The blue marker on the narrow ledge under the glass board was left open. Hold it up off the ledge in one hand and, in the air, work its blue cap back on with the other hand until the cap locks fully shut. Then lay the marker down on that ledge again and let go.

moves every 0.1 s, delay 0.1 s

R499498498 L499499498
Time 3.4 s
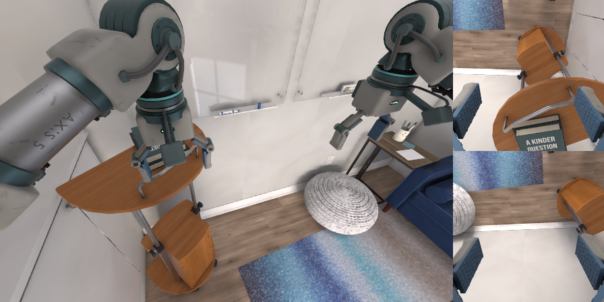C541 R573566331500600500405500470096e598551266 L478565309500600500405500469096e441545246

B501498501
B503494502
B507488504
B510481506
B513475508
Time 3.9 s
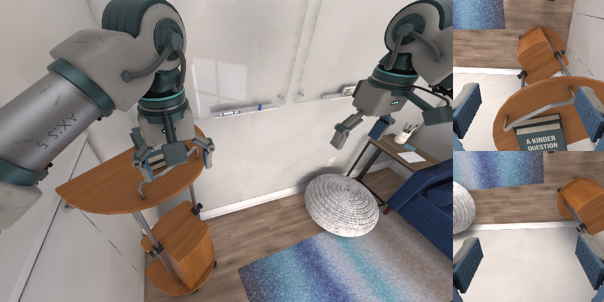C541 R573565331501600500405501470096e601551268 L479565310500600500405500469096e443545248

B517470510
B520465511
B523460513
B525455514
B528448516
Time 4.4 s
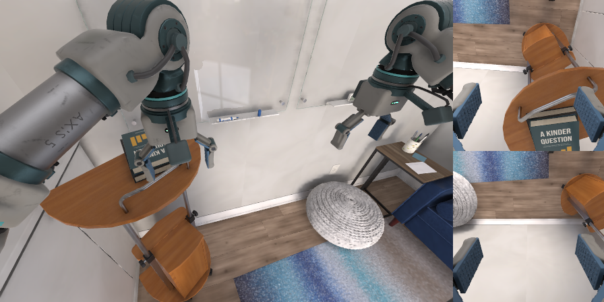C540 R576564333502600501405502470096e608552271 L481565311501600501405501469096e452546252

B530445517
B532443518
B533442519
B534441520
B534442520
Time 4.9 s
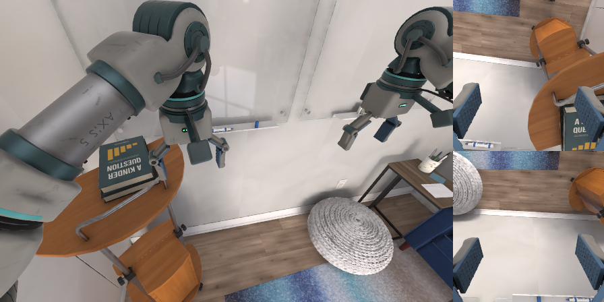C541 R578566333499600500405499470096e603553265 L483566311499600500405499469096e447547248

B535441520
B536440521
B536439521
B535438520
B533439519
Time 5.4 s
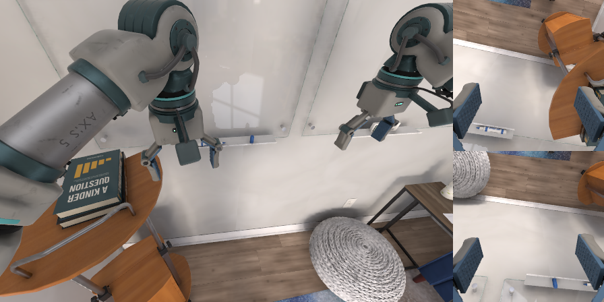C540 R577565333501600500405501470096e606553269 L482566311500600500405500469096e450546250

R505502500 B532442518
B531446518
B529450517
B527453517
B523457515
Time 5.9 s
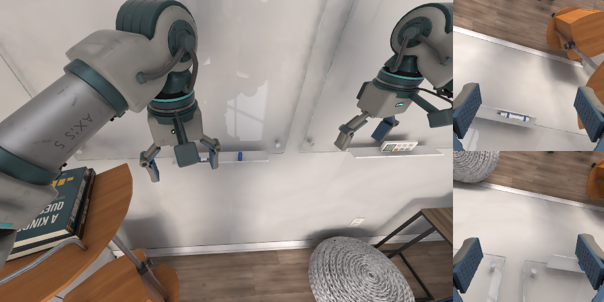C541 R576567330500600499405500470096e603552262 L481566308500600499405499469096e445545243

B520462511
B518468509
B515474508
B512480507
B508484504
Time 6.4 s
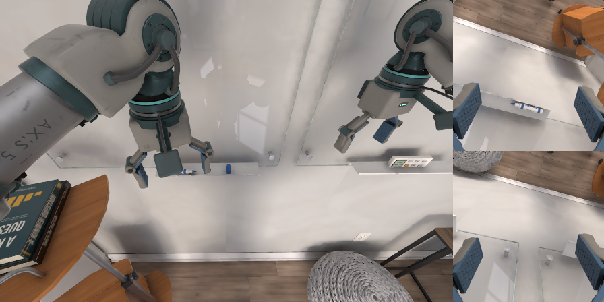C541 R572565327500600500405500470096e598551259 L477565305500600500405500469096e437544239

B505488502
hold
hold
hold
hold
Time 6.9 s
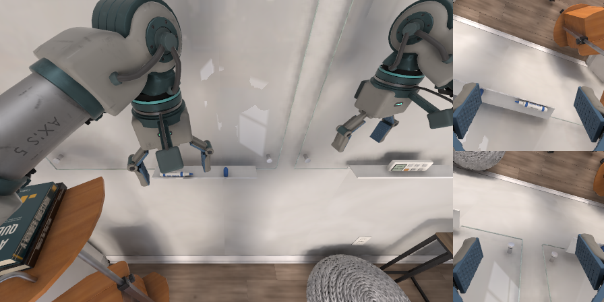C541 R572566328500600500405500470096e597551262 L477565307499600500405499469096e437545241

hold
hold
hold
hold
hold
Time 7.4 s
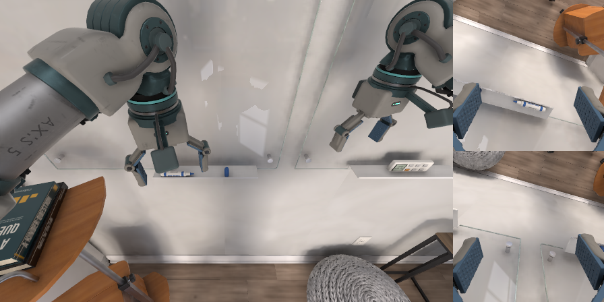C541 R571566328500600500405500470096e598551262 L476565307500600500405500469096e438544241

hold
R497504499502500501500 L499503500501489500500e506507516
R490507499504499501494e505506509 L497504503501477500495
R480512499507499503500e513511511 L493506505502467500500e503507515
R472517501510499504489e518516513 L491508507502459499492e501506514
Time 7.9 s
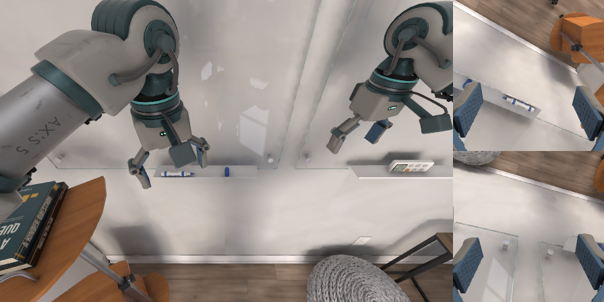C541 R566570329497600508405500469088e601553262 L475567309500600502424501435089e437545242

R468519501511498505500e518518515 L488510508502456498500e499507514
R468518501511498505495e514515513 L486512509502455499494e499507514
R468518501512498506500 L486513511503455499500e498508516
R468518502512498506495 L487512511503455498495e499508516
R468519502511498505500 L487512511503455497500e500509516
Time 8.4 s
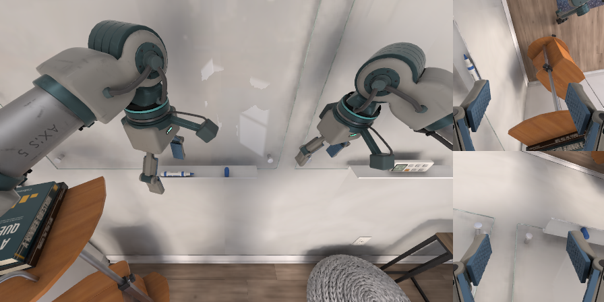C541 R551579331490596527406499466076e609559263 L469572315499600505490505401076e432547244

R468519502511498505495 L487513512502455497494e501509516
R469519503512498506500 L487514513502455497500e499510519
R470519503512498506495 L488514513503456497494e500510518
R469519504512498505500 L488515513503456496500e500511518
R469519504511498505495 L488514514503455495495e501511518
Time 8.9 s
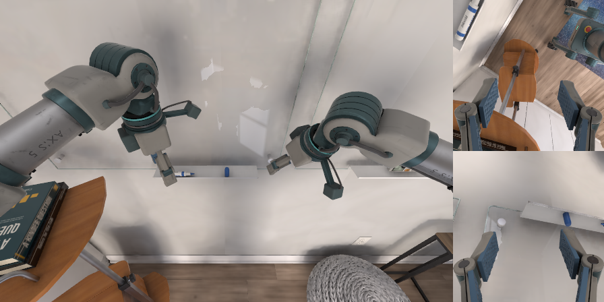C541 R535589333481587546407499463067e610560263 L463579323500600509569507428065e427549247

R470520505511498505500 L487515515502455495500e500512520
R471520506512498505495 L488516515502455495494e502511520
R471520507512498506500e493499513 L489517515503455495500e502512520
R472520508512498506495e494504522 L490518515503456495494e502513520
R473521510512498505500e494508530 L490519516502456494500e502515522
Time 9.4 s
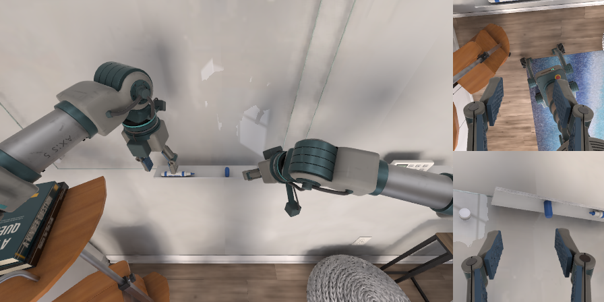C541 R519600338472573563409499460053e606558267 L457588333500599513600500505050e424553253

R474521512511498505496e491507530 L490520518502455493495e504514521
R478520513510498505500e491508529 L490522519503455493500e504516522
R482517512509498504500e493511529 L491522519503456493494e505516523
R489512508506499503500e496510523 L492523519502456493500e505518524
R494507505504499502500 L494524520502455493496e509518524
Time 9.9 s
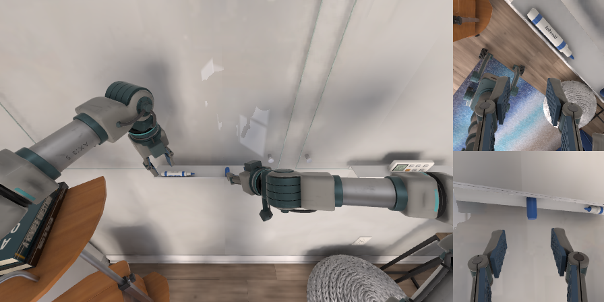C541 R509609345465559573410500457049e602561279 L453599345500599517561487578039e423559259

R497504501 L496524519503457492500e508519524
L497521517503460492500e509519523
R499500498 L498515513502470494500e512516521
L499509510501481497500
L499505504501492499500
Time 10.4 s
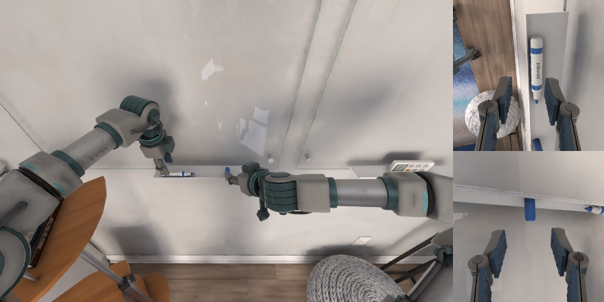C541 R509610346464558573410500456049e602562280 L452609355500598520500480598036e425564265

L499502499501498499500
hold
hold
hold
L499501498
R498500498
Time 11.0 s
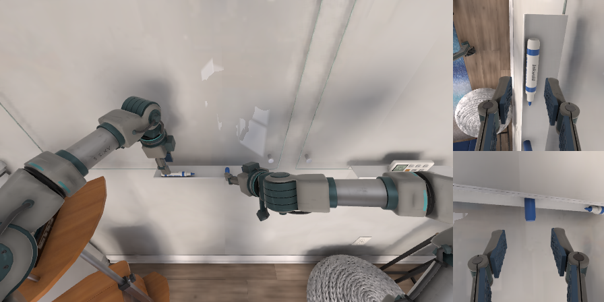C541 R509610346464558573410500456049e602562280 L452609355500598521500479598036e424564266

R498500497
hold
hold
hold
R494508506501500500491e495509518 L502508503498500500490
R490515515e491514529 L504515508496500500500
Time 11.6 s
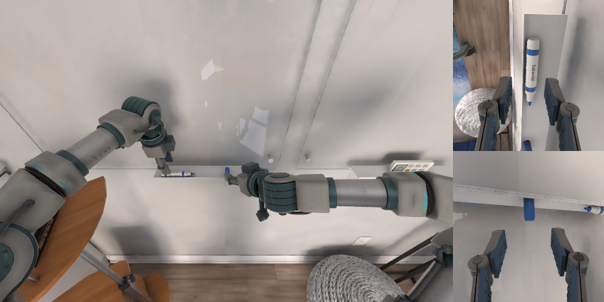C541 R507611347464557574410500456046e601562283 L452610356500598519500481598036e426566268

R489518520e489514529 L503521509495500501500
R490516519e490515527 L502522506495500501500e515530527
R491514514e492517525 L501520500495500500500e512529524
R493511511e492514520 L499517497496500500500
R494509509e493510515 L499514497498500500500
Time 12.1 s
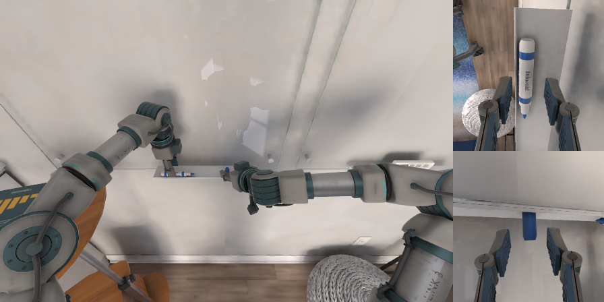C541 R503619356464557574410500456040e596568293 L454619359500599510500490599027e429574275

R495506506e494508512 L499511498
R497505503 L498507497500500500500
R498503501 L498505497
R498501499500501500500
hold
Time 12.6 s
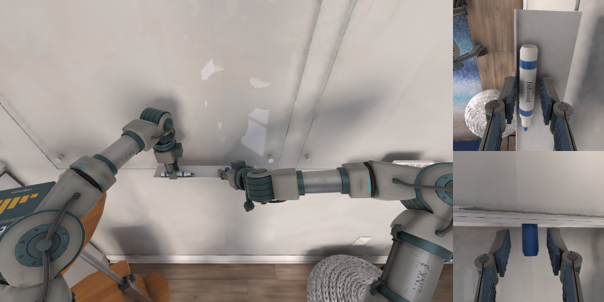C541 R501621359464557574410500456040e594569296 L453623360500600509500491600026e429576276

hold
R499501499500500500460 L499503497500500500474
hold
hold
R500501500
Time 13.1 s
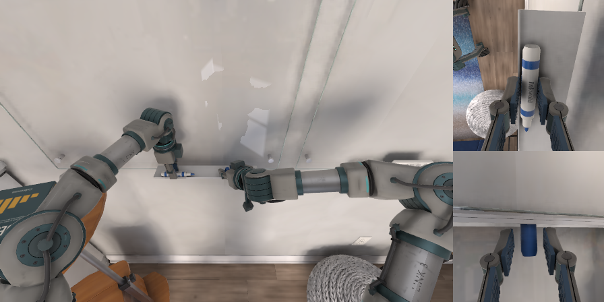C541 R501621360465557574410500457015e594569297 L454623360500600508500492600015e429576277

hold
hold
hold
R499501499
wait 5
R499502500
hold
hold
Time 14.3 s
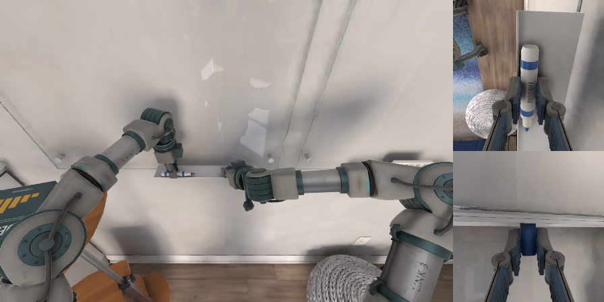C541 R501621360465557574410500457015e595569296 L454623360500600508500492600015e429576277

R499494499 L500497498
R499486499500500501500e502505503 L501491498
R499484498498503506500e506511506 L502487497501500498500
R500486498496507511500e506512507 L503487495501500495500
R499486498495508513500 L502488496502499494500
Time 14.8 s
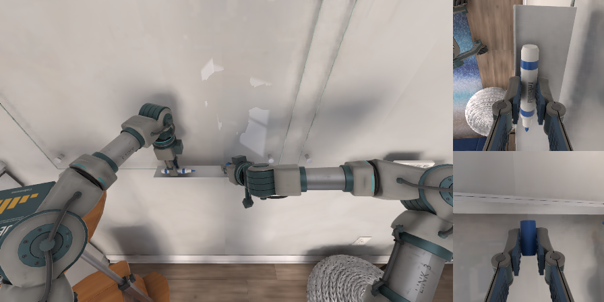C541 R501615359463556574408491462015e597571296 L455618360503600509500491600015e430575275

R497487498495508514500 L502489496502499494500
R497487498496508514500 L504490496501500494500
R498487498495508514500 L505490496501500493500
R499487498495508514500 L506491496501500494500
R498487498495509514500 L506491496502500494500
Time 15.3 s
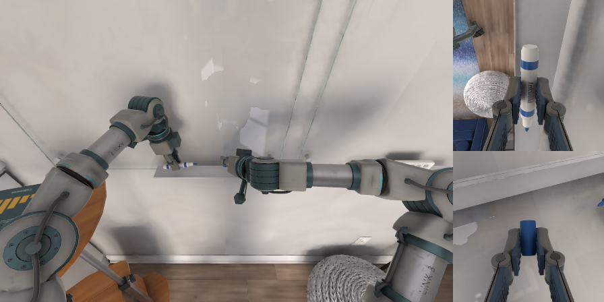C541 R501608359460554575410463478015e599572295 L458611360514598512498489599015e428574274

R498486499495509514500 L507492495502500494500
R498487499495508514500 L507492495501499494500
R498488498495508514500e501507505 L508492496501499494500
R498487498495508514500e500506506 L509493496502500494500
R498487498495508513500e499504505 L508493496502500494500
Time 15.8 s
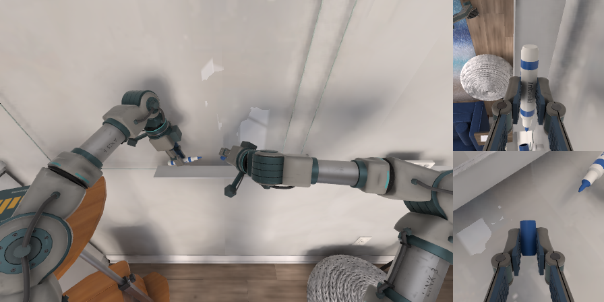C541 R500600359459550576421439497015e599572295 L463606359525596515496486599015e426573273

R497487498496508514500 L508492496501500493500
R497488498496508514500 L508493496501499493500
R498487499495508514500 L508494496502499494500
R498487498495508514500 L509493496502500494500
R497487498495508513500 L510493496501500494500
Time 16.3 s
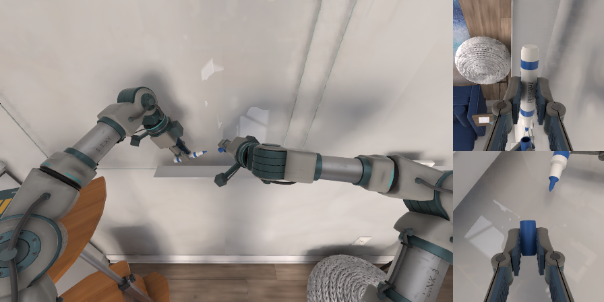C541 R499593359458546578441421515015e599572294 L468601359536592517493484598015e425573273

R497487498495508513500 L510494496501500494500
R497488498496508513500 L509495496502500494500
R498493498498505508500 L505497496
hold
R499500498500500500500
